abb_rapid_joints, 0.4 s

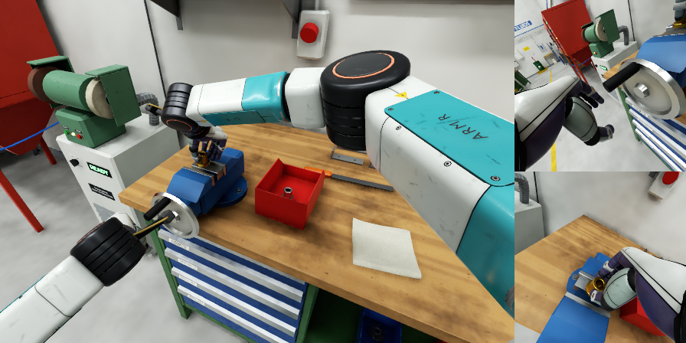R joints 95 15 -108 65 -120 70 -69, 713 -75 1080, 18 18 -97, 71 -71 0, 19, tips 15 31 122, 21 64 123, 4 65 123, -12 59 120, -27 60 108. L joints 37 32 -54 112 2 -86 89, 548 100 988, 30 -17 -94, -86 -49 -18, 46, tips 15 -17 122, 21 -78 123, 4 -78 123, -12 -79 120, -28 -80 107. Torso joints 521. Camera 116 -29 1446, 76 -26 -59, -32 -95 0
T_ROB_R: MoveAbsJ [94.6,14.7,-107.8,64.7,-120.3,69.8,-69.4], vmax, fine, tool0;
T_ROB_R: g_MoveTo 19.0;
T_ROB_R: Set_thumb [15.2,30.6,121.9];
T_ROB_R: Set_index [21.4,64.4,122.9];
T_ROB_R: Set_middle [3.9,64.8,123.3];
T_ROB_R: Set_ring [-12.4,58.6,119.7];
T_ROB_R: Set_little [-27.1,60.2,107.8];
T_ROB_L: MoveAbsJ [37.1,31.5,-54.4,112.1,1.6,-86.2,89.4], vmax, fine, tool0;
T_ROB_L: g_MoveTo 46.1;
T_ROB_L: Set_thumb [15.2,-16.8,121.9];
T_ROB_L: Set_index [21.1,-77.6,123.1];
T_ROB_L: Set_middle [4.1,-78.2,122.8];
T_ROB_L: Set_ring [-12.4,-78.9,119.7];
T_ROB_L: Set_little [-27.8,-79.8,106.8];
Set_torso [521.1];

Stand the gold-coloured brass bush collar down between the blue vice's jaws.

T_ROB_R: MoveAbsJ [93.7,14.6,-108.1,64.3,-120.9,69.1,-68.9], vmax, fine, tool0;
T_ROB_R: g_MoveTo 3.9;
T_ROB_R: Set_thumb [16.6,50.7,114.8];
T_ROB_R: Set_index [20.1,52.1,119.9];
T_ROB_R: Set_middle [4.5,56.0,120.2];
T_ROB_R: Set_little [-27.0,60.2,107.8];
T_ROB_L: MoveAbsJ [37.2,31.3,-54.4,112.0,1.4,-86.6,89.6], vmax, fine, tool0;
T_ROB_L: g_MoveTo 45.7;
T_ROB_L: Set_thumb [15.4,-17.2,122.5];
T_ROB_L: Set_index [21.1,-77.4,123.1];
T_ROB_L: Set_middle [4.1,-77.9,123.3];
T_ROB_L: Set_ring [-12.4,-78.8,119.6];
T_ROB_L: Set_little [-27.7,-79.8,106.9];
